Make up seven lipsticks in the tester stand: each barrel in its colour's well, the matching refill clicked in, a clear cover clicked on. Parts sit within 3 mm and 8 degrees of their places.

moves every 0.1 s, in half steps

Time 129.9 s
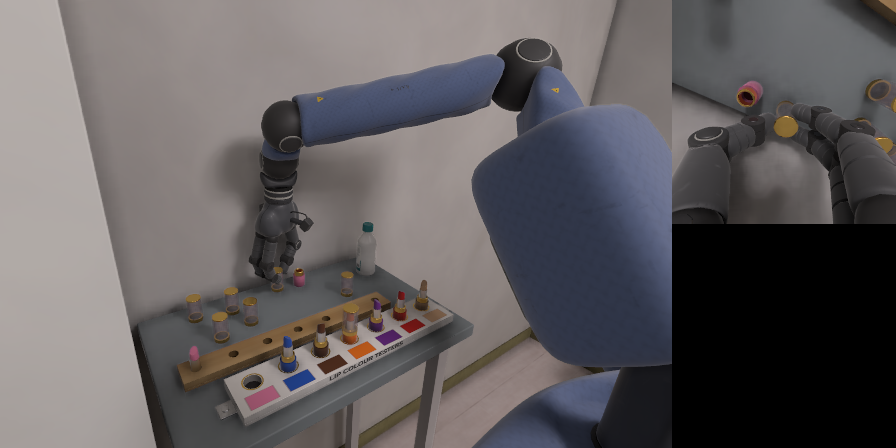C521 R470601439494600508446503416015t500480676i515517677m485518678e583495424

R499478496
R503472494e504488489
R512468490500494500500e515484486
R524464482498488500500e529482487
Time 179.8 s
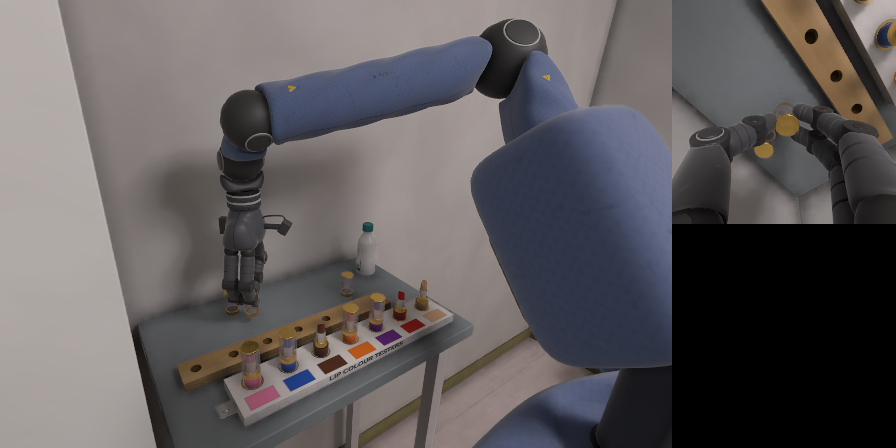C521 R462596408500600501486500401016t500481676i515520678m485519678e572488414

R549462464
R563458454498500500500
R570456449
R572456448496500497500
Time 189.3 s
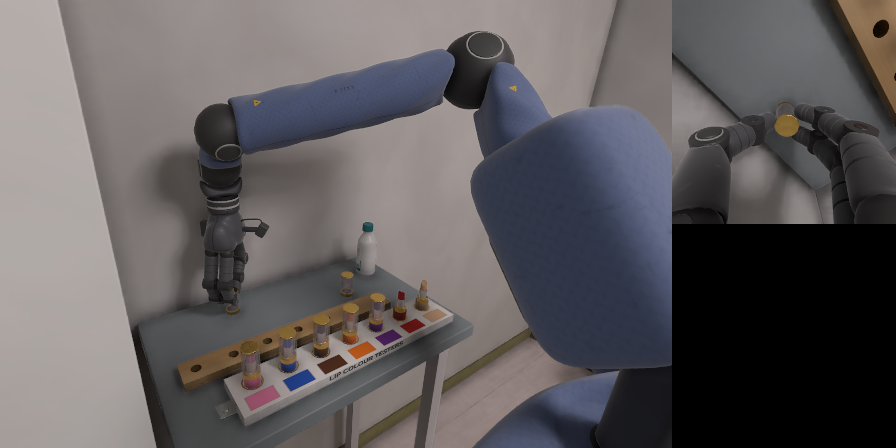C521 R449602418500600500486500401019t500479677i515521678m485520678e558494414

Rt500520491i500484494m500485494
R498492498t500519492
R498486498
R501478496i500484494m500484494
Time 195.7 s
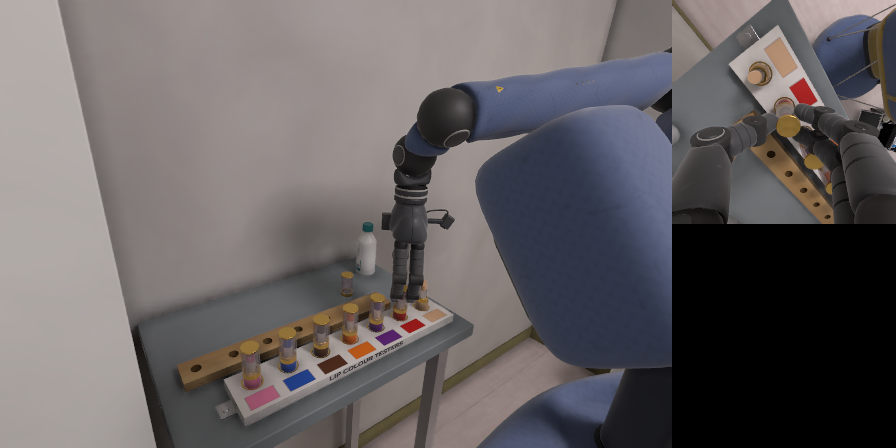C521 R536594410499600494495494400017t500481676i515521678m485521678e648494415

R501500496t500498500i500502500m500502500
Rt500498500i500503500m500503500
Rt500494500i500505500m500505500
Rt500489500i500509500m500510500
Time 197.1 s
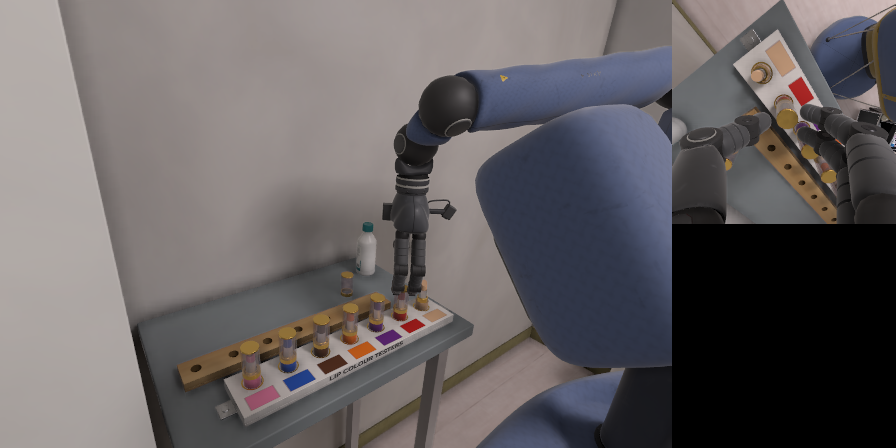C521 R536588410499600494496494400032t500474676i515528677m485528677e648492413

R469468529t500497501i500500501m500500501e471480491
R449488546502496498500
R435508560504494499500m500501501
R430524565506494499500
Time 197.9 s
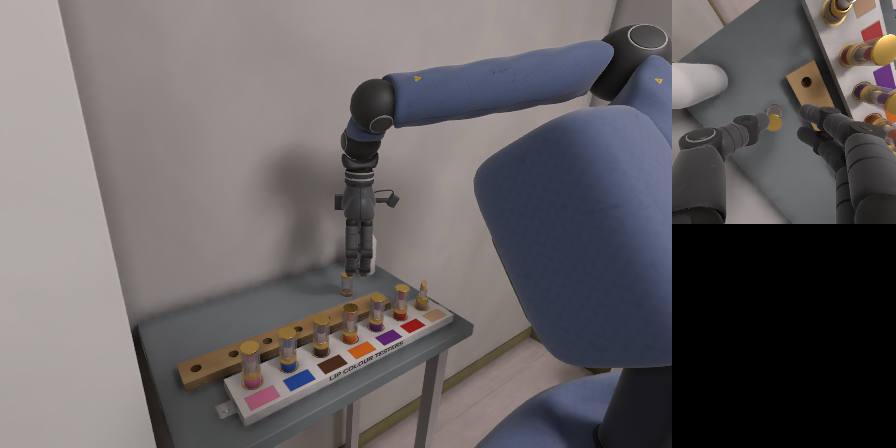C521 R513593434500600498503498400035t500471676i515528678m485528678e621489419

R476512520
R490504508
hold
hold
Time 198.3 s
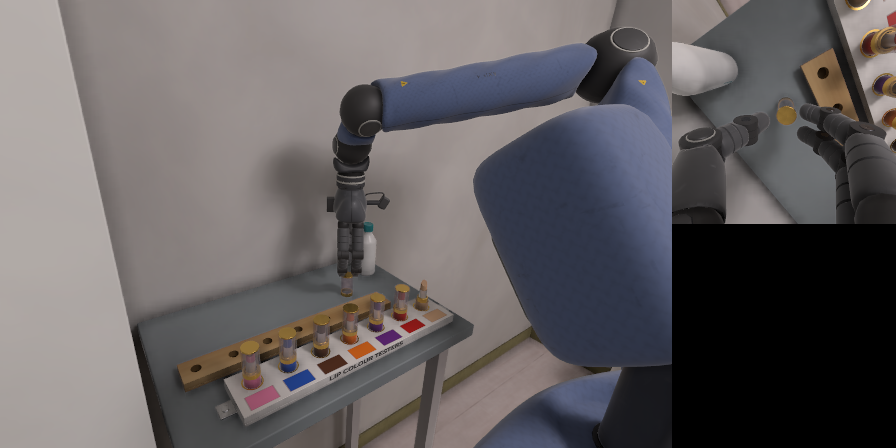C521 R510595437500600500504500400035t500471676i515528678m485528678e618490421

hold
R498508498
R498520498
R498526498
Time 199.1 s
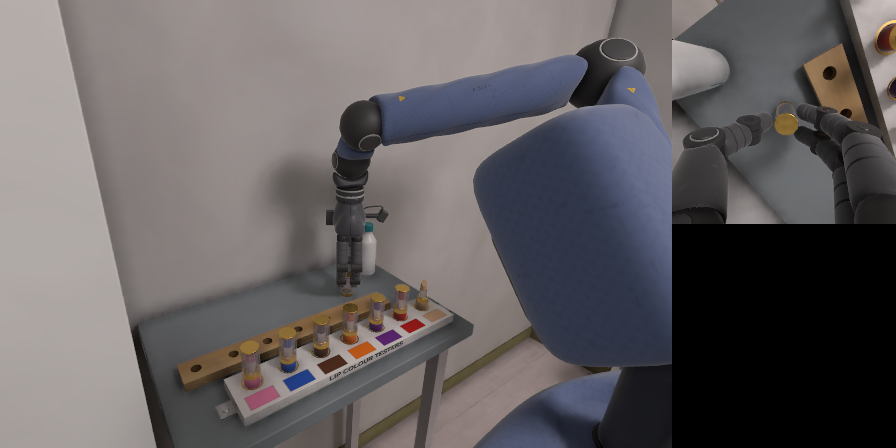C521 R510602437500600500504500400026t500475676i515524678m485524678e618494424

Rt500505500i500495500m500495500
R498498498i500495500m500495500
Rt500499500i500494500m500494500
Rt500510496i500492497m500492497
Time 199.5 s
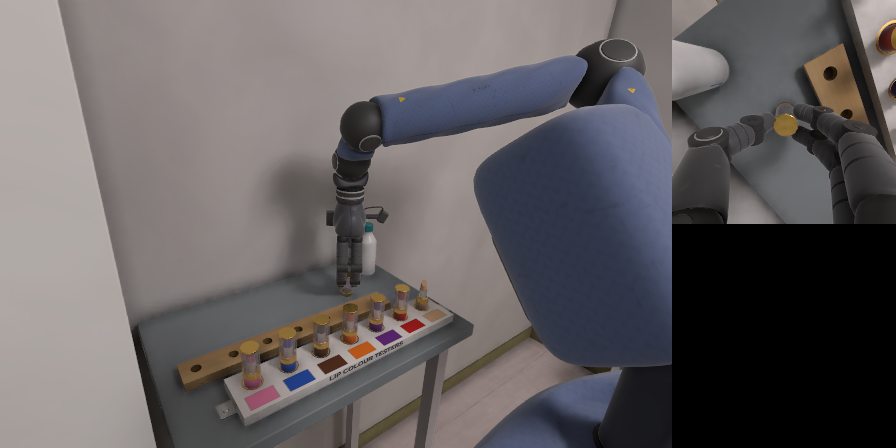C521 R510602437500600500504500400020t500477677i515520679m485520679e618494424

Rt500521491i500485494m500485494
Rt500530486i500480491m500480491
Ri500480491
R498496498t500528487i500479491m500479491
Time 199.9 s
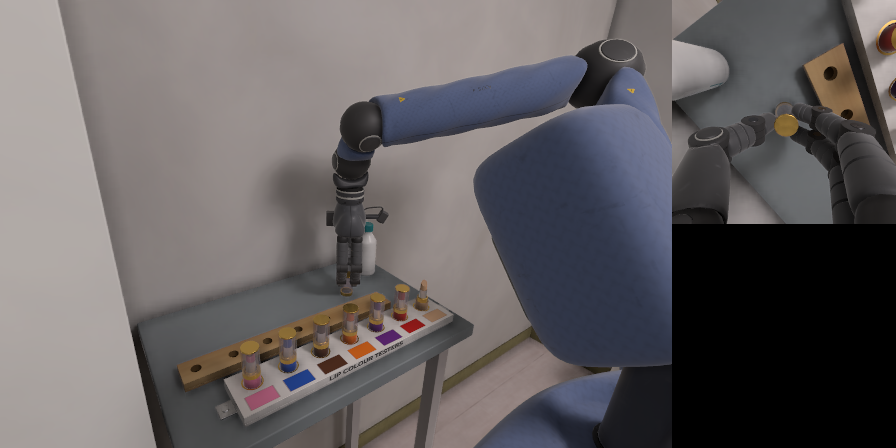C521 R510603437500600500504500400016t500480676i515518678m485518678e618494425

R498490498
R500484498
R500478498e502490490
R501474496e502486486
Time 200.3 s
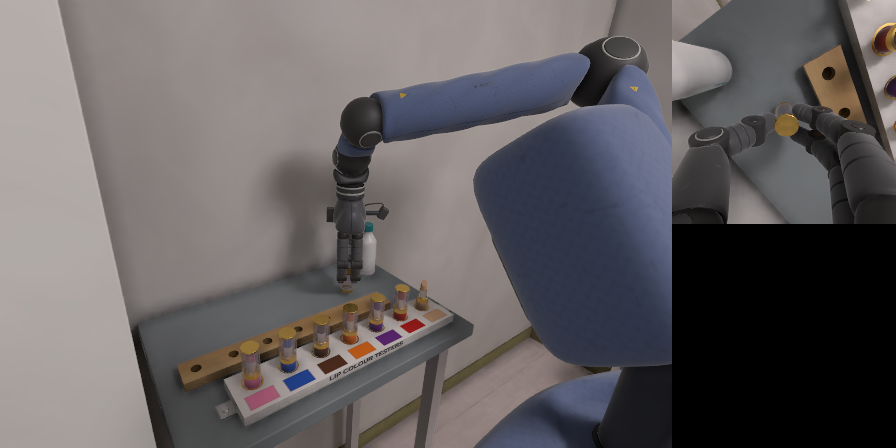C521 R510600438500600500504500400015t500480676i515519678m485518678e618492423

R514470488500498500500
R531466483
R553460475498496498500
R567458467
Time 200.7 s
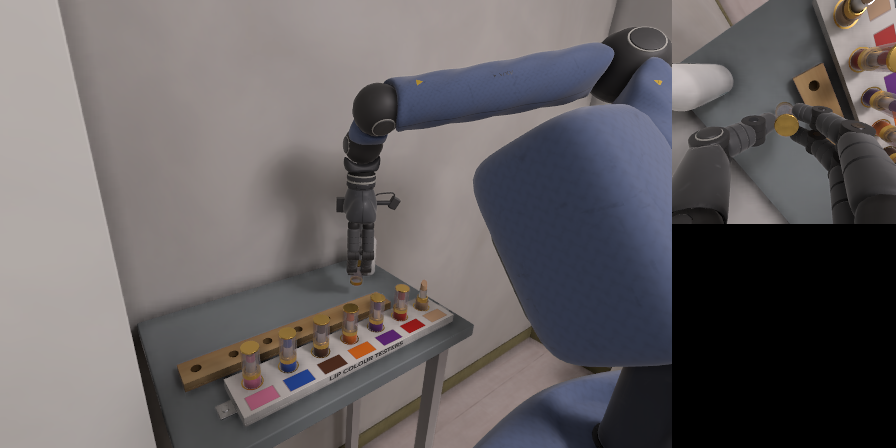C521 R517593434500600500506500400015t500480676i515519678m485518678e625489419

R573456464498496498500
R578454463496494497500e577490465
R578456463496496497500e576490461
R576460461496496497500e573496464
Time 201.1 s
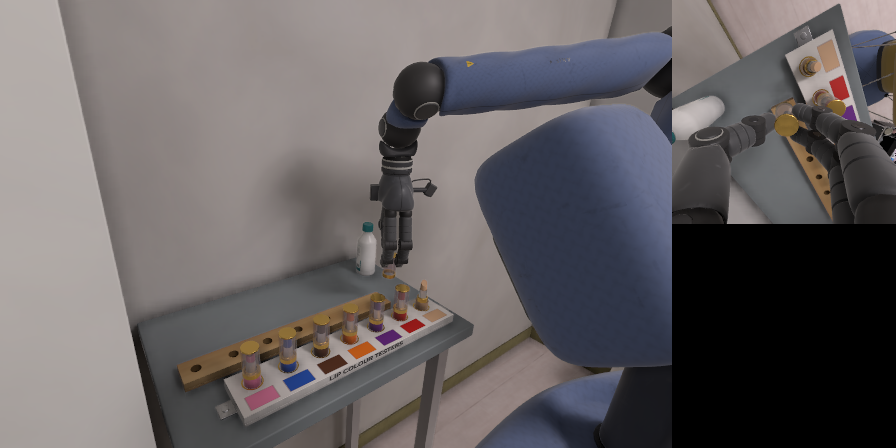C521 R534583426500600498509498400015t500480676i515519678m485518678e643487410

R571470464496496497500e566494461
R562482470496496497500e556484449
R545494477496496497500e537488460
R527502484
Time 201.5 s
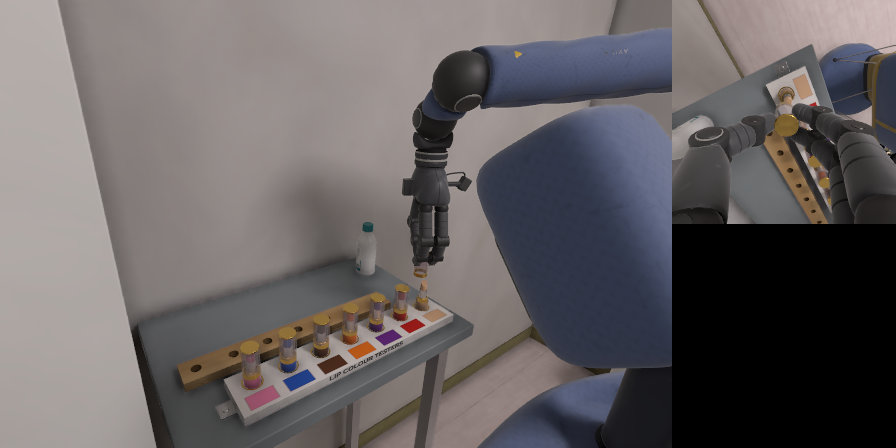C521 R548579420501600496512496401015t500480676i515519678m485518678e656485401

R512504492498498498500
hold
hold
hold
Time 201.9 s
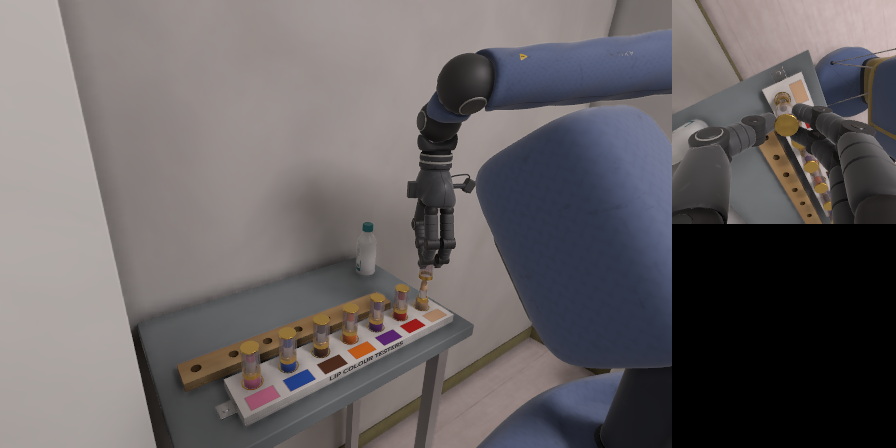C521 R549580419502600495513495401015t500480676i515519678m485518678e657485400

hold
R498500498
R498502498502500502500
R498504498t500526488i500478490
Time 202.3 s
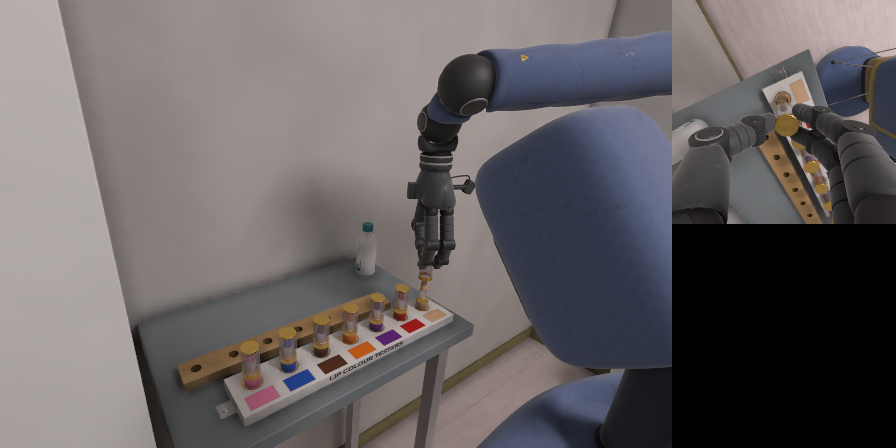C521 R549581419501600496513496401015t500480676i515519678m485518678e657486401

R500506498500500502500
R498508498
R498510498
R498510498
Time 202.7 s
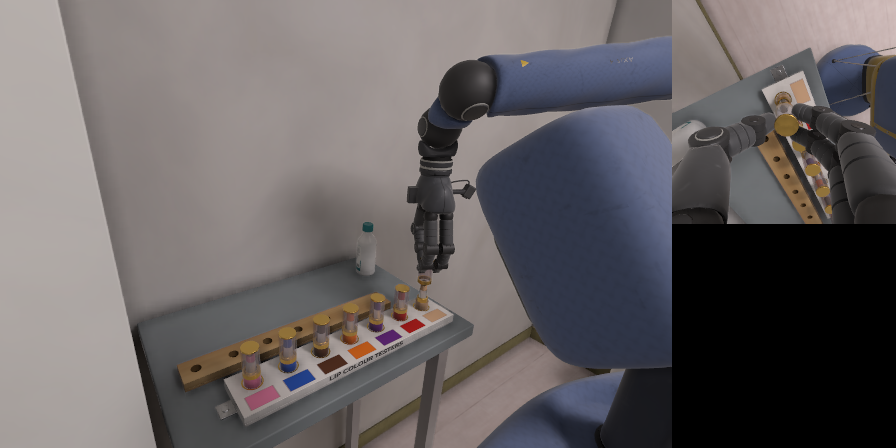C521 R549583419500600495513495401015t500480676i515518678m485518678e658487402

R501508496
R501508496
R498508498
R498508498
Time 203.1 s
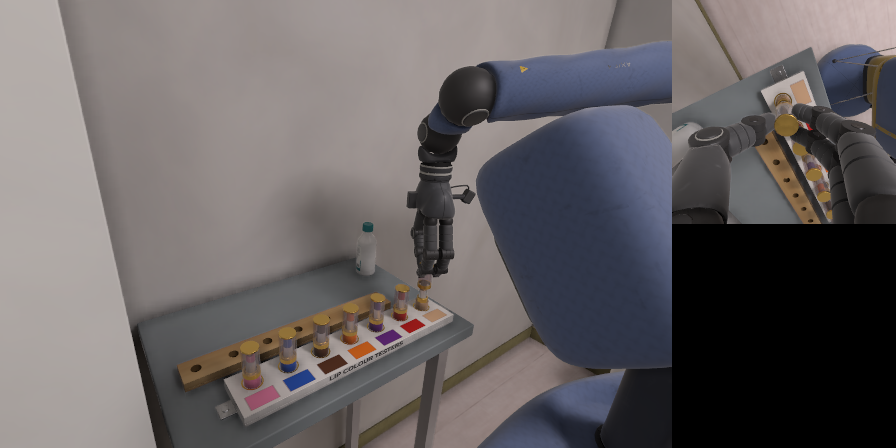C521 R549586419500600495513495401015t500480676i515518678m485518678e658489404

R498508498
R498508498
R498508498
R500510498
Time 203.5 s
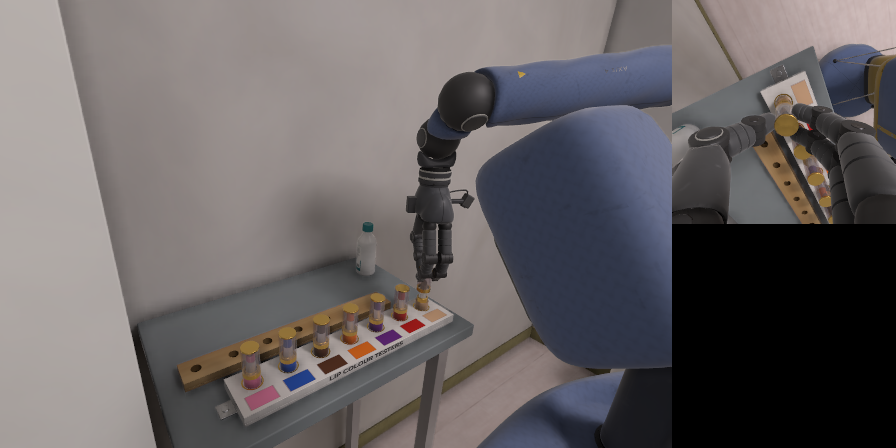C521 R549588419500600496513496401015t500480676i515518678m485518678e658490405

R500510498
R499508496e504502503
R499508496
R498508498
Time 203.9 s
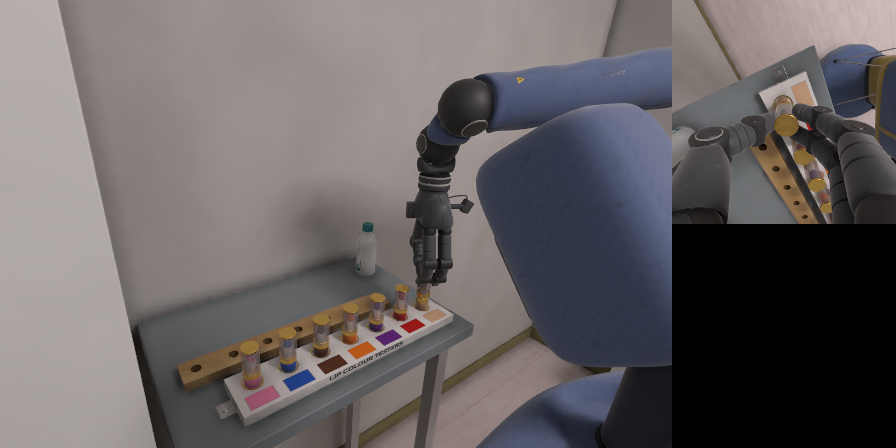C521 R549591419500600495513495401015t500480676i515518678m485518678e658490406

R498508500
R500508498
R501508496
R498508498
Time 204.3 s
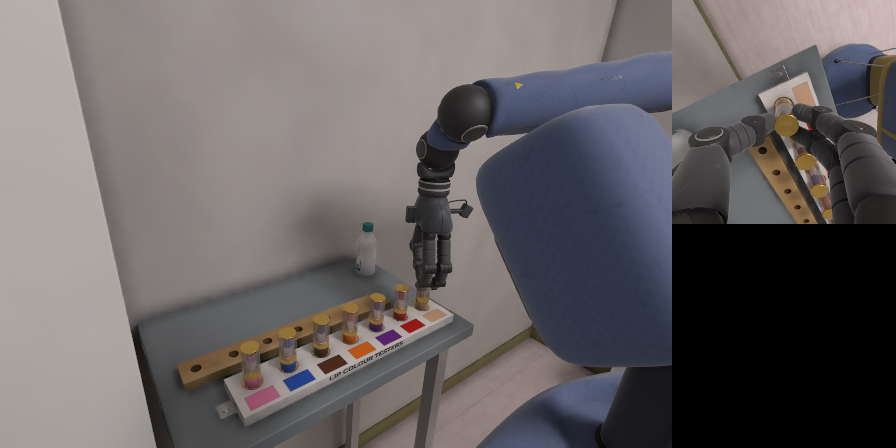C521 R549593419500600496513496401015t500480676i515518678m485518678e658491407

R498508498
R498510498
R500510498
R500514498
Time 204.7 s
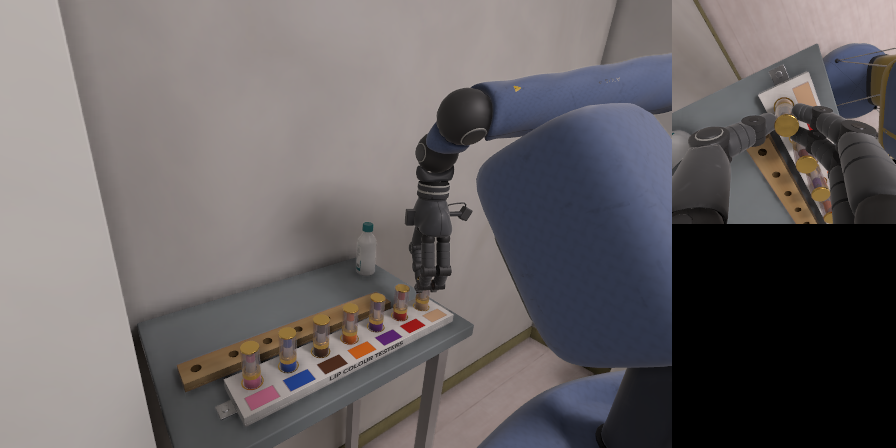C521 R549594419500600496513496401015t500480675i515519678m485518678e658492408

R500516498
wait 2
R500506498
R500500498t500520491i500483494m500484494
R500498498t500507497i500494498m500494498
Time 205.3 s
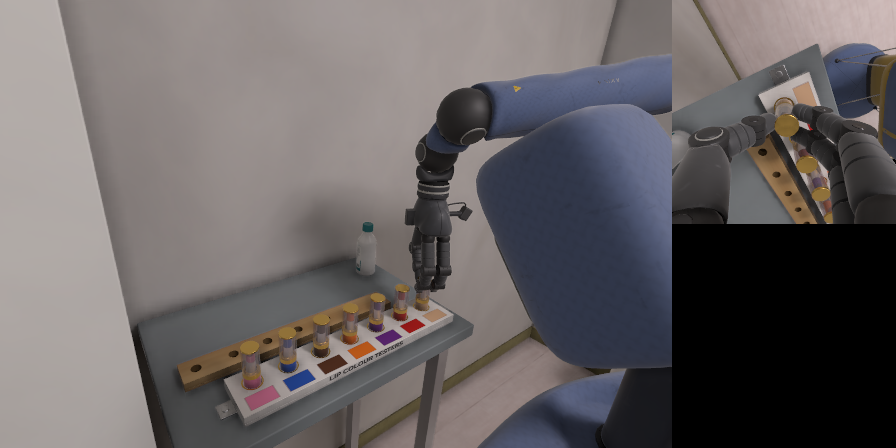C521 R549594419500600495513495401016t500481675i515519678m485518678e658492408

Rt500499500i500501500m500501500
R499500496t500498500i500502500m500502500
Rt500497500i500503500m500503500
Rt500496500i500504500m500503500
Rt500490501i500510500m500511500
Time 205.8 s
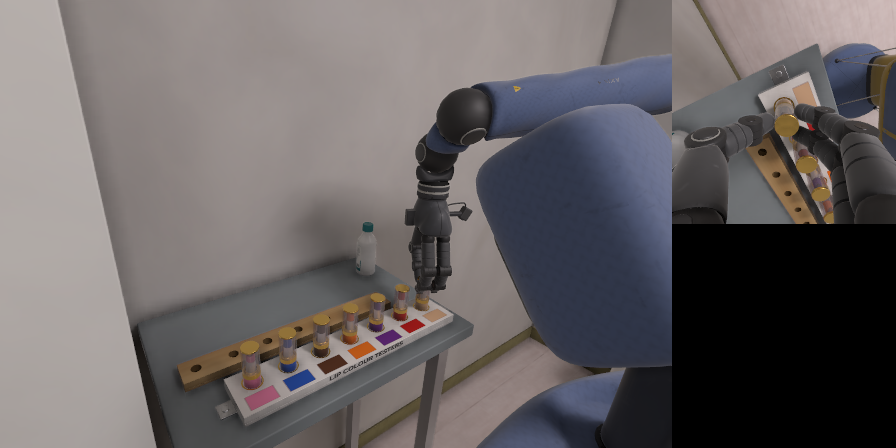C521 R549594419500600495513495401022t500477675i515522678m485521678e658492408

Ri500510500m500511500
Rt500494501i500506500m500507500
hold
hold
hold
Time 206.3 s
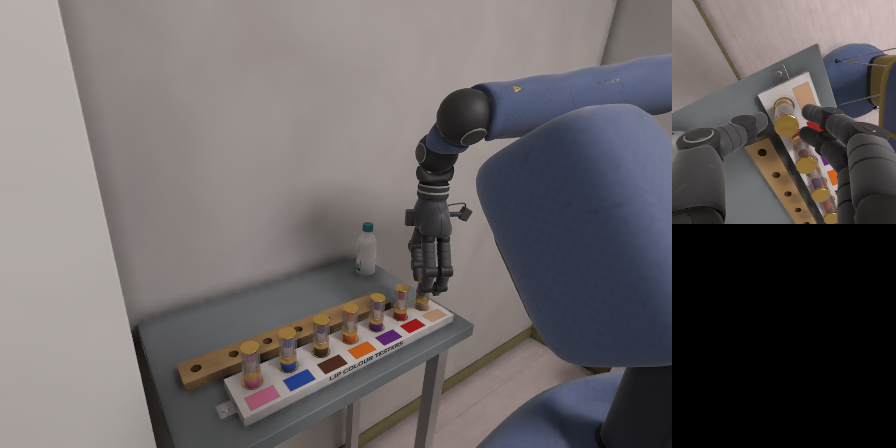C521 R549595419500600495513495401040t500468677i515530678m485530678e658492408

R500486498t500492500i500508500m500508500e504494490
R500472498
R499458496
R499450496
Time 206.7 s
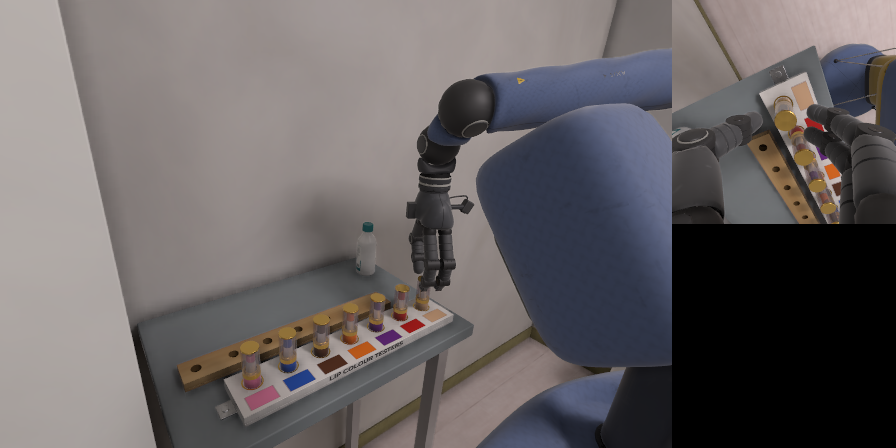C521 R549591419500600495513495401052t500462677i515537678m485537678e658490405

R500444488
R500440476e506476467
R499430469e504470456
R500422467e504472456
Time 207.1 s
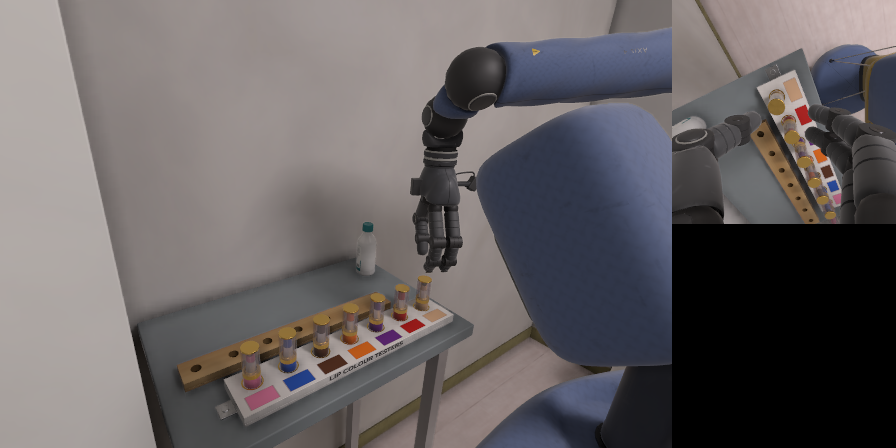C521 R550576415500600496513496401055t500461677i515538678m485538678e659484397

R501430472e503476462
R500442476
R500462480
R500478486
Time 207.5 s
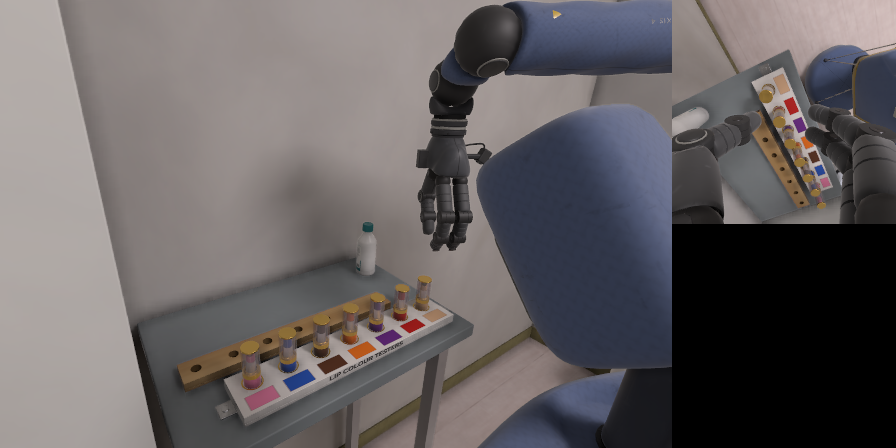C521 R550563410500600496513496401055t500461677i515538678m485538678e659480390

R499490492
hold
hold
hold
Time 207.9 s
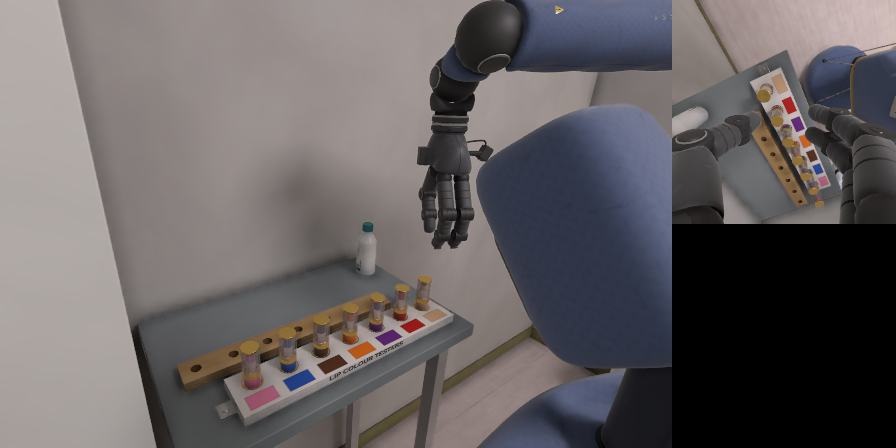C521 R550562409500600496513496401055t500460677i515538678m485538678e659479389

hold
hold
hold
hold
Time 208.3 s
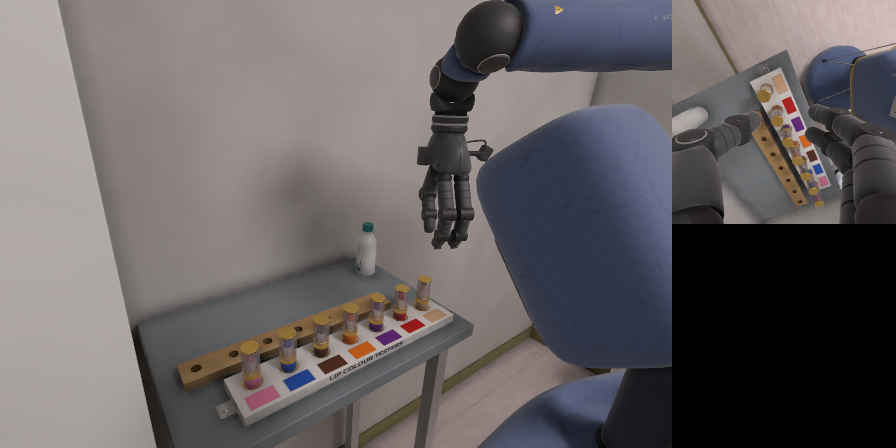C521 R550562409500600495513495401055t500460677i515538678m485538678e659479389

hold
hold
hold
hold
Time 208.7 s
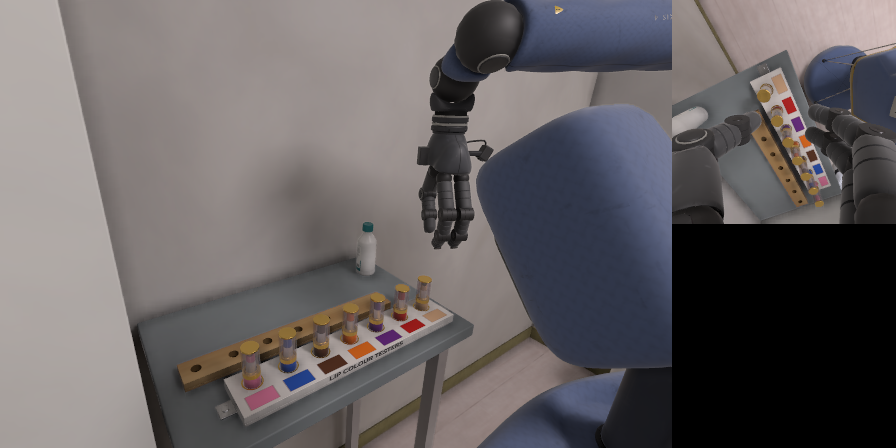C521 R550562409500600495513495401055t500460677i515538678m485538678e659479389

done
